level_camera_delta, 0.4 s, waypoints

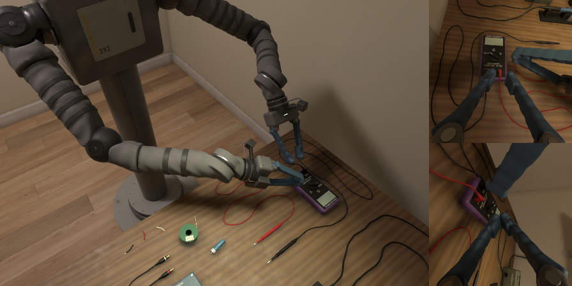R 245 710 476, 92 38 6, 38 -93 2, 0. L 245 695 553, 33 73 -60, -88 0 -48, 21. Camera 798, -1 75 66, 100 1 0

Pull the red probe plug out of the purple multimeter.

R503504500500500500501 L515544471
